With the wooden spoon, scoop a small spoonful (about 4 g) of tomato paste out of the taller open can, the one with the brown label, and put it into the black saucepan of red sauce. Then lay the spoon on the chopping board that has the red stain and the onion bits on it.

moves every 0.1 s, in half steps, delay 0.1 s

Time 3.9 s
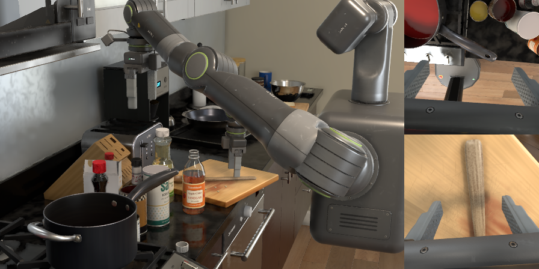C515 R529666742497600500515500401072e582618690 L463580623501600499533500594110e504550567

R499498490500500500466
hold
hold
hold
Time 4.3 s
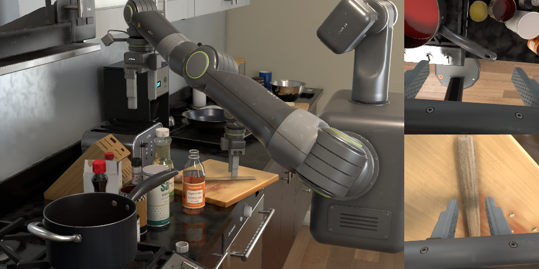C515 R528666741497600500515500401036e583619690 L463580623501600499533500594110e504550567

hold
hold
hold
R502498498
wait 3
R504500496
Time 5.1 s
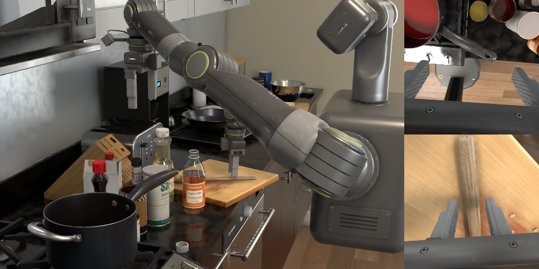C515 R528666741497600500515500401036e582619690 L463580623501600499533500594110e504550567

R504506496
R502508496
R502508496
R502508496
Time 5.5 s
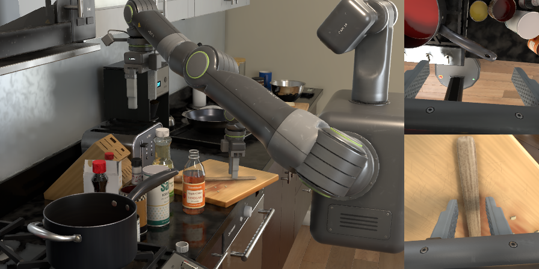C515 R528668741497600500515500401036e582620689 L463580623501600499533500594110e504550567

R502508496
R504508498
R504508498
R504506496
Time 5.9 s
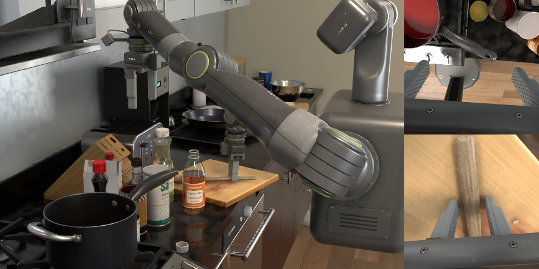C515 R528670741497600500515500401036e582621689 L463580623501600499533500594110e504550567

R502506496
R502506496
R502498496
hold
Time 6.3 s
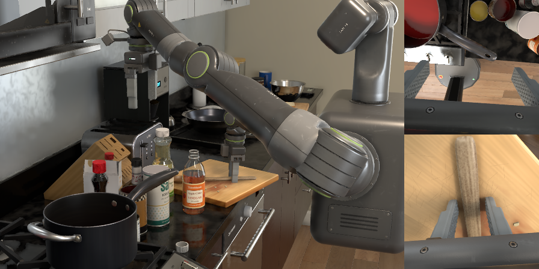C515 R528671741497600500515500401036e582621688 L463579623501600500533500594110e504550567

hold
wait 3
R502498498500500500464
hold
hold
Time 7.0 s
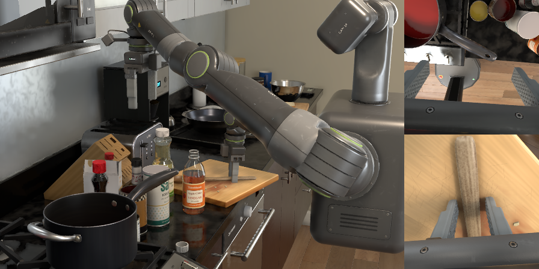C515 R528671741497600500515500401036e582621688 L463580623501600499533500594110e504550567

hold
hold
hold
hold
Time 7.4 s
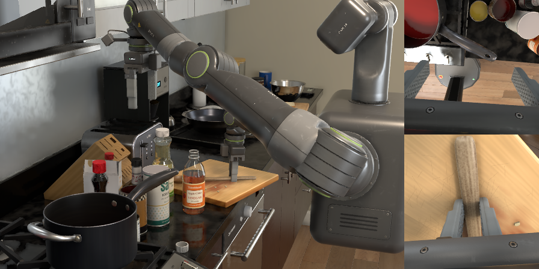C515 R528671741497600500515500401020e582621688 L463580623501600499533500594110e504550567

hold
R504496496 L507500489
R504490496e492490499 L507494489e500494502
R502476496e490478499 L507480489e500482502
R502462496500500502500e488464499 L509468489e500470502
R504450496e490456501 L509456489e502458502
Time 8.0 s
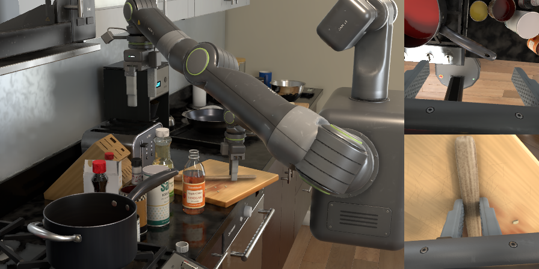C515 R528669741497600499515500401020e582619688 L463577623501600499533500594110e504547567

R504442496e490452501 L509448489e504450500
R504446496e488452499 L507450489e502452500
R502452496e486454500 L507456489e500458500
R502452496e486456500 L505458491e500460500
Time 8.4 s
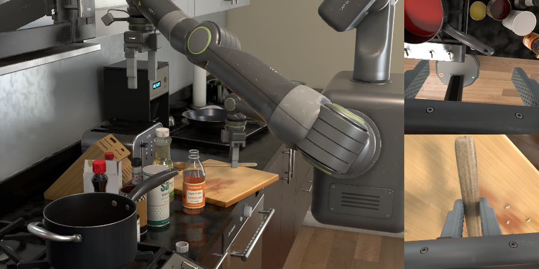C515 R528658741497600499515500401020e583609689 L463566623500600500533500594110e505536567

R502452496e486456500 L505458491e500460500
R502454496e486456500 L507458489e500460502
R504456496e486456498 L507460489e498462502
R504454496e486456498 L507460489e498462502
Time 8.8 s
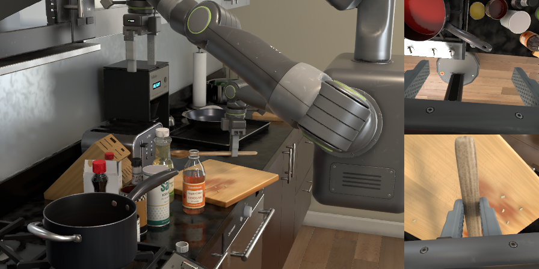C515 R528648741497600499515500401020e582599689 L463556623500600500533500594110e505526567

R502454496e486456498 L507460489e498462502
R502460496e486458498 L507466489e498468502
R502474496e485468496 L507478489e494480503
R504488496 L509492489
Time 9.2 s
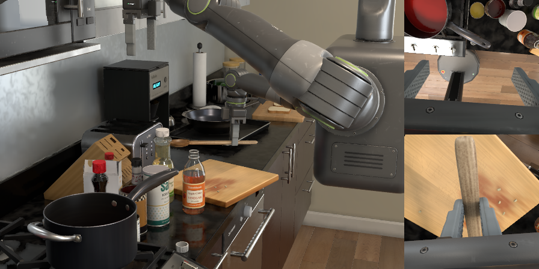C515 R528638741497600499515500401020e582588688 L463546623501600500533500594110e504516567

L509500489
hold
R502494498
hold
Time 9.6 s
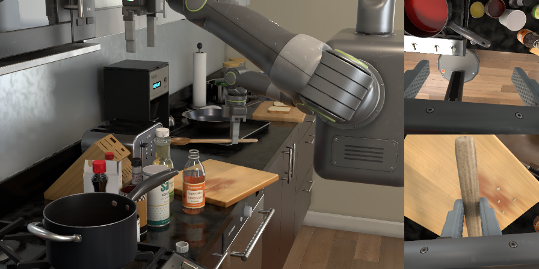C515 R528638741497600499515500401020e582588688 L463546623501600499533500594110e504516567

R502492496 L509498487
R491468493502494500500 L505478493507502505500e500498498
R477442493504486500500 L502452500512502513500e503490494
R461422493508482499500 L502436502516504518500e502482498
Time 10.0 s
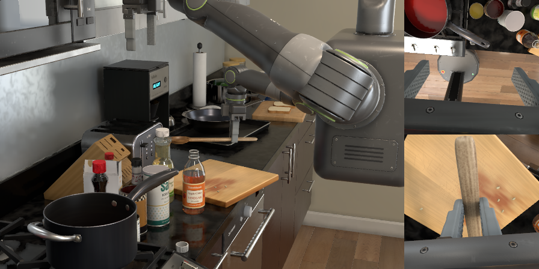C515 R527636741497600500517500401020e582587689 L463544624499600501534499594110e504516567

R448412490512482499500 L502426502518504520500e504478496
R436414485514482500500 L504424500518504520500e504476496
R427422482516480502500 L506424499516506520500e507474493
R423434477520476500500 L510426499516506518500
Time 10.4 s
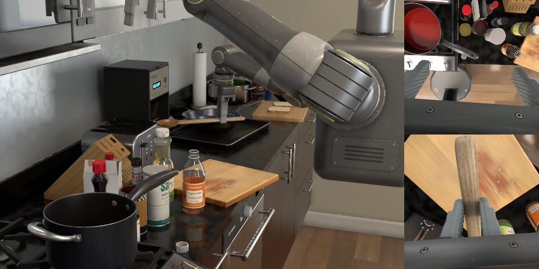C515 R513616739496600509532510406020e569581688 L462526627483597516538492592110e504511565

R424444471522474499500 L510428499516504518500
R432458466522472497500 L510444497514504514500
R442466467522470495500 L509462495509502509500
R450474466521470493500 L507482495
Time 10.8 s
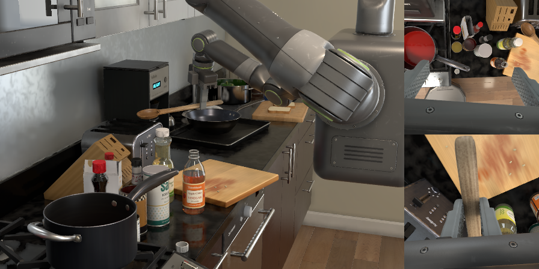C515 R499606734495597522549522415020e559580685 L463512628473593526542487590110e504508563

R454478465521472493500 L505496495502500502500
R456480465521472493500 L505502493
R458480467521472493500 L505502491
R460478466521472491500
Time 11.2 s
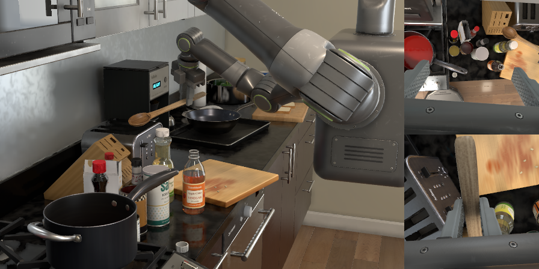C515 R487601727493593537567531433020e550584678 L463510628471592528543486589110e505508563

R462476464521472489500
R463474462523472487500
R465470462523472487500 L505500493
R467468462523474487500
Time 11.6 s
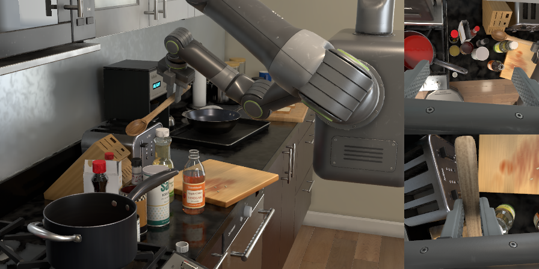C515 R478596720491586550583535455020e542587671 L463510628471592528542486589110e504508563

R467468462522476485500
R469468457522476483500
R470466451524476483500
R473470445524480481500
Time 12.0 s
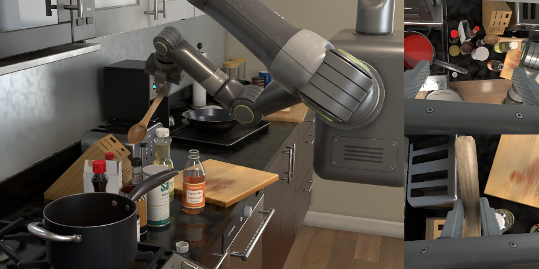C515 R470590712490577563593530479020e534589662 L463510628471592528543486589110e505508563

R477474438524482481500
R475480428524484479500
R474486416523488477500
R469492407524492483500
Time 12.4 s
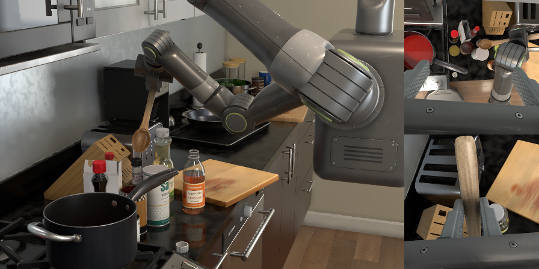C515 R464585699490566574598517497020e527593648 L463510628471592528542486589110e505508563

R467502407523496489500
R474516431517498494500
R483528456510500497500
R494534481504500500500
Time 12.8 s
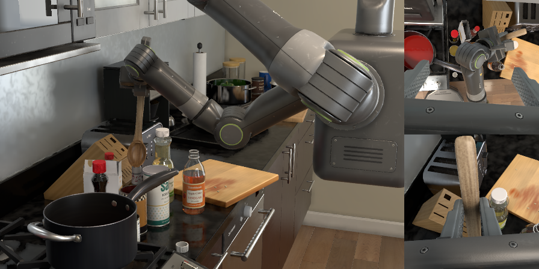C515 R457586680493554584600507503020e521597629 L463510628471592528542486589110e505507563

R501532494
R504520500
hold
hold
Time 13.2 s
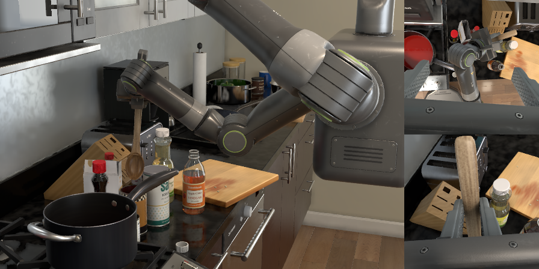C515 R456593678494553585600507504020e523600625 L463510628471592528543486589110e505507563

hold
hold
R501514490504500500500
R502532482508500499500
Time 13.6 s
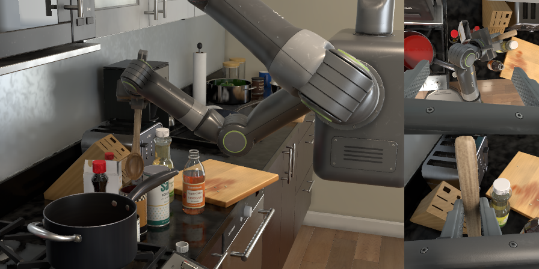C515 R455592678493553585600507504020e523600625 L463510628471592528543486589110e505507563

R501540478508500499500
R501540478508500501500
R501540478508500499500
R502540480508500499500
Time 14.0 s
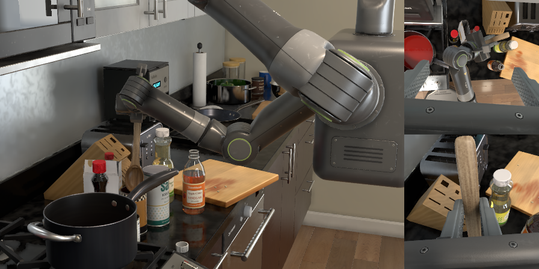C515 R455602674494547588600506504020e526606618 L463510628471592528543486589110e505507563

R500538480508500499500
R502538480506500499500
R502540480506500501500
R502540480506500501500
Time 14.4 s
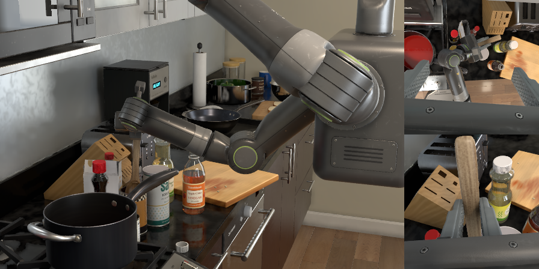C515 R455611670494542590600505504020e529609614 L463510628471592528543486589110e505507563

R500534480506500499500
R500528484
R503516490502500500500
hold
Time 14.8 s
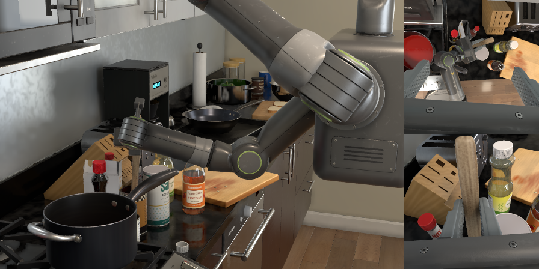C515 R454618667494539592600505504020e530611611 L463510628471592528543486589110e505507563

hold
hold
hold
R502492502498500500500
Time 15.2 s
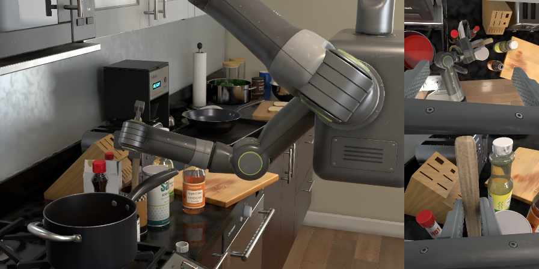C515 R455619667494539592600505504020e530611611 L463510628471592528543486589110e505507563

R504472520486500502500
R506456538474500501500
R508466547468500502500
R506486552466500504500
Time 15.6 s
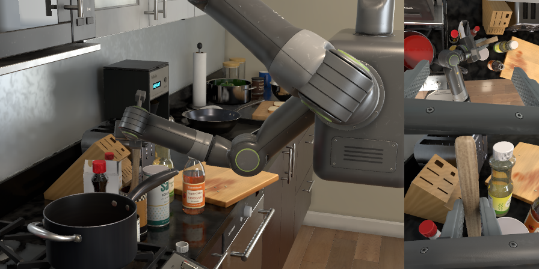C515 R455614671494548588600506503020e529609616 L463510628471592528543486589110e505507563

R506496550466500504500
R506498548466500502500
R505496546464500502500
R505494542464500502500
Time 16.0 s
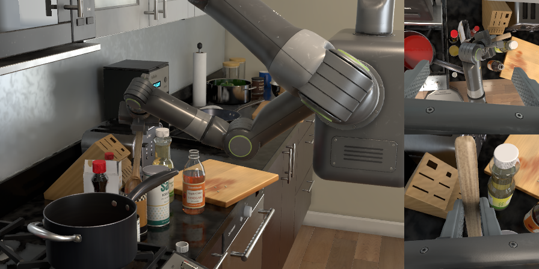C515 R456613685493571570600509501020e527601637 L463510628471592528543486589110e505507563

R507502541464500502500
R507514541464500502500
R506522536464500502500
R505524528464500502500
